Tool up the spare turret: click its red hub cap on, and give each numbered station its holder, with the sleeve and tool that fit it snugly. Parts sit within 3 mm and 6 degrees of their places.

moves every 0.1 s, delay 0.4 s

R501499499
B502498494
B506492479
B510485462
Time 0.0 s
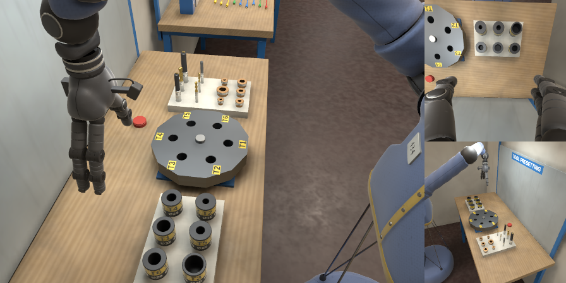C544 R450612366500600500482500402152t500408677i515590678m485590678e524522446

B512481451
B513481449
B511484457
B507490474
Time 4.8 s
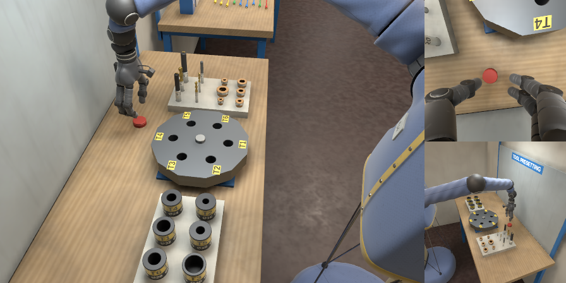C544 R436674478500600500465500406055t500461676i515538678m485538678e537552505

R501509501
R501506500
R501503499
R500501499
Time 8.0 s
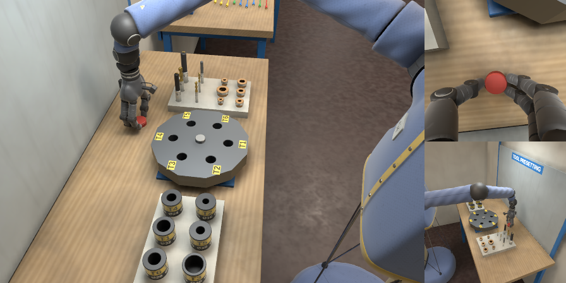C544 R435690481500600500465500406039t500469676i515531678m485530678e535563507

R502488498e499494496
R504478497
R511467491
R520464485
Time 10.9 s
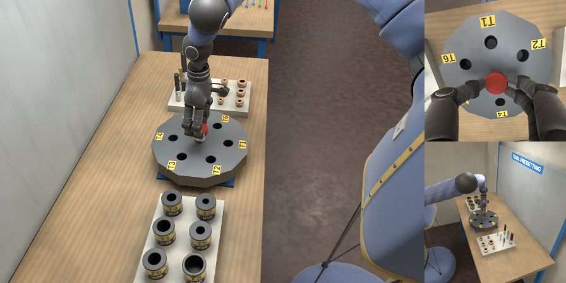C544 R491664441500600500465500406037t500470676i515530678m485530678e557540519

hold
R501504498
R501508498499500500500
R501511498
R501509499
R501508499
R501507499
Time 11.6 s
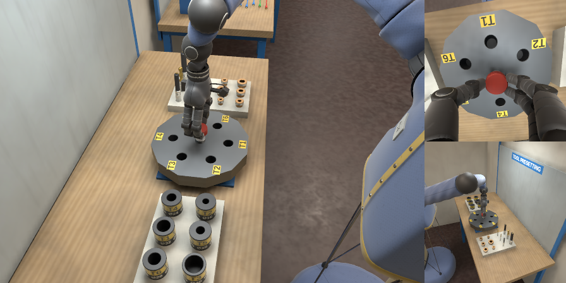C544 R491666441500600500465500406037t500470676i515530678m485530678e556542519

R501506499
R501506499
R500507499
R500507498
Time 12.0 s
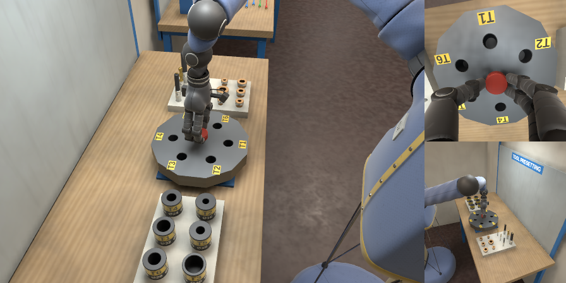C544 R491670441500600499465499406037t500470676i515530678m485530678e555544520

R501508498
R501510498
R501510499
Re497504499
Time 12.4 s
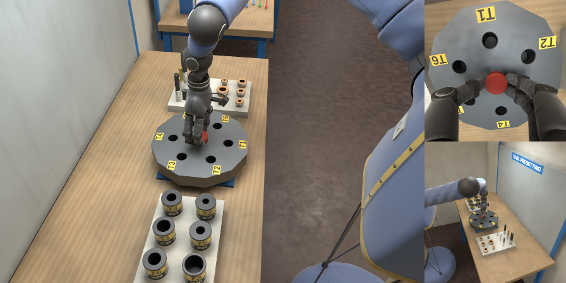C544 R491673441500600499465499406037t500471676i515530677m485530678e554546520

hold
hold
hold
R501505499t500522493i500483496m500484496
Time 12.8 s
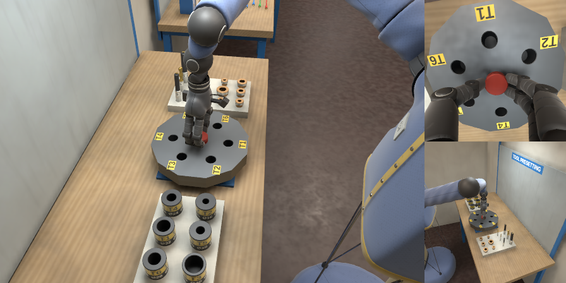C544 R491674441500600499464499407036t500471675i515530677m485529677e553546520

R501502499t500516496i500488498m500488498
R501501499t500510498i500492499m500493499
R501500499t500507499i500494499m500495499
R501500498t500506499i500496499m500496499
Rt500504500i500497500m500497500
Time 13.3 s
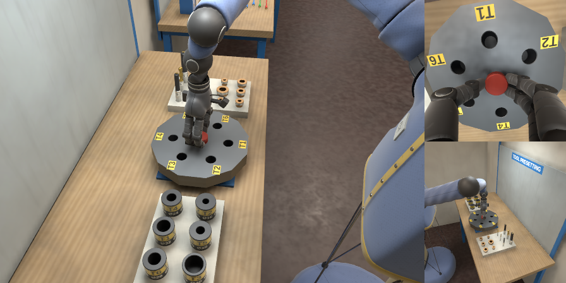C544 R491673441500600499465499407037t500470675i515530677m485529677e554546520

R501500499i500498500m500498500
Rt500503499m500499500
Ri500498500
R501499499t500502500m500499500
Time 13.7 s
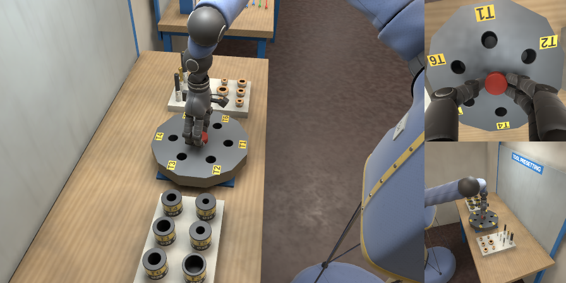C544 R491673441500600499465499406040t500469676i515531678m485531678e554546520

R501498499i500499500
R501497499t500502500
R500496498
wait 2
R501498499t500502499
hold
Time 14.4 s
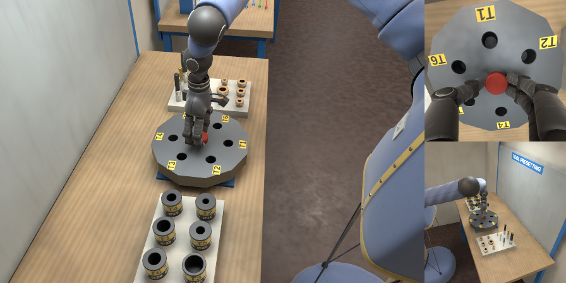C544 R491673441500600499465499406041t500468677i515532678m485531678e554545520

Rt500501500m500499500
Ri500499500
Rt500499500i500501500m500501500
Rt500498500i500502500m500502500
Rt500496500i500504500m500504500
Rt500496500i500504500m500504500
Ri500502500m500502500
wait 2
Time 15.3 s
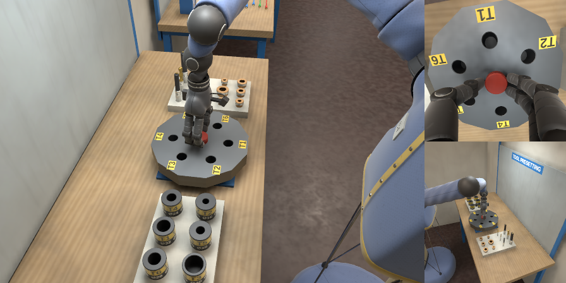C544 R491672441500600499465499406047t500465677i515535679m485534679e554545520

hold
R501490497t500494500i500505500m500506500
R501481494
R501477483500502500500
R501480471500504500500e491489484
R501484459501506500500e483490476
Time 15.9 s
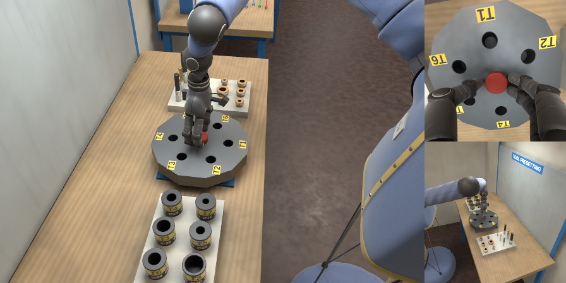C544 R491671441500600499465499406052t500462677i515537679m485537679e554545520

R502486450500509500500e478492471
R502489445500511500500e475496469
R502490443500512500500e474498467
R503493443499513500500e475500466
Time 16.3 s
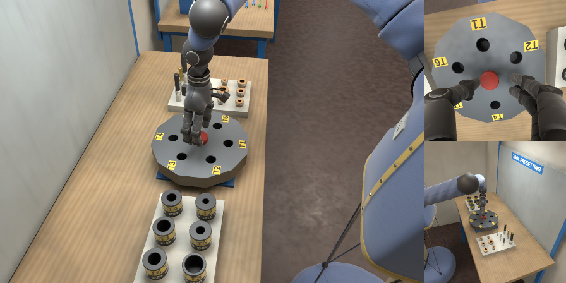C544 R492664433500600499461499408061t500457677i515540679m485541679e551539513

R503494443499514500500e475501465
R503495443499514500500e475502463
R502496443499514500500e476503462
R502497443499513501500
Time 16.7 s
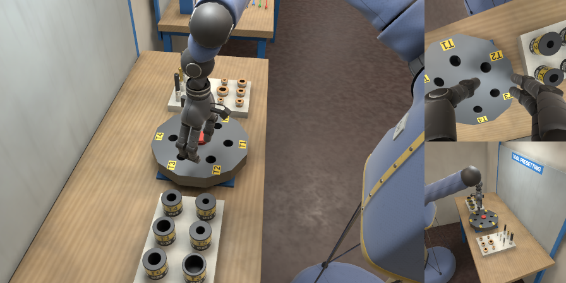C544 R492660410499600500446499416061t500457677i515541679m485541679e540537498

R502498443499513501500
R503500445499511501500
R503502448500510500500e481506459
R502506456500507500500e484506463
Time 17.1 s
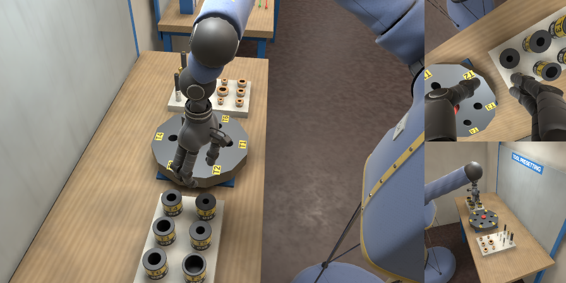C544 R493658387499600499430499429061t500457677i515541679m485541679e530537480

R502509465499505500500e487509472
R502512478499503501500
R501513490
R500508497
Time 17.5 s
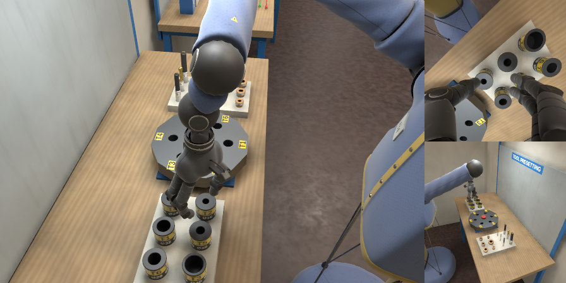C544 R493658365499600499420499441061t500457677i515541679m485541679e522539462

R501503498
hold
hold
hold
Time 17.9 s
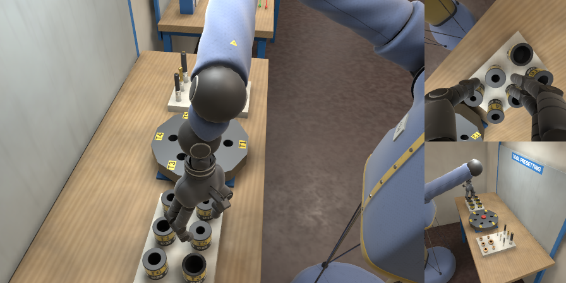C544 R493664357498600499418498443061t500457677i515541679m485541679e519543457

R500503500
R501508501
R501513501
R501515500
